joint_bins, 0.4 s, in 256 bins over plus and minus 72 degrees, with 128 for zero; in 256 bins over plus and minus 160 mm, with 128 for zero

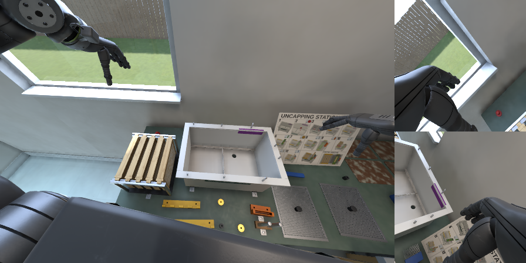R joints 127 95 -115 119 100 -66 -11, 423 -361 394, 0 0 -100, 82 57 0, 81, tips 13 -10 103, 18 89 104, 3 90 105, -11 90 102, -24 88 86. L joints 155 75 -131 117 90 -74 40, 464 329 505, 0 0 -100, -100 0 0, 81, tips 13 10 103, 18 -89 104, 3 -90 105, -11 -90 102, -24 -88 86. Torso joints 785. Base. Head 11 53. Camera 127 13 721, 59 12 -80, 19 -98 0

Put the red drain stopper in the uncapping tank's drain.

128 129 128 128 128 128 128 255 128 128 128 128 128 128 128 128 128 128 128 128 128 128 128 128 128 128 129 128 127 128 255 128 128 128 128 128 128 128 128 128 128 128 128 128 128 128 128 188 134 138 128 128
